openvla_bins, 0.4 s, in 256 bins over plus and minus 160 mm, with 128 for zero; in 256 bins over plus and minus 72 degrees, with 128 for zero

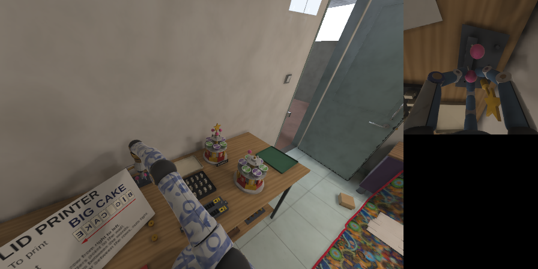R -372 264 880, -7 79 60, -20 -60 77, 18, tips 0 -17 146, 15 9 146, -15 8 147. Base. Camera 769, 0 -84 -55

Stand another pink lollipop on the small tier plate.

128 120 124 128 128 128 6 128 128 128 128 128 128 128 128 128 128 128 128
